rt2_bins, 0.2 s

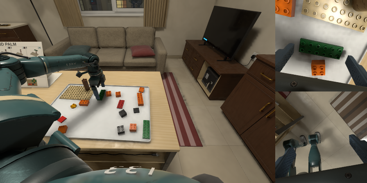R 391 -279 273, 0 0 -100, 0 -100 0, 110. L 433 514 40, 1 0 -100, 87 49 1, 106. Base. Head 31 41. Camera 101 43 494, 65 39 -66, 51 -86 0

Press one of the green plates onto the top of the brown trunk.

0 128 128 128 128 128 128 0 128 128 117 128 128 128 10 128 128 128 128 128
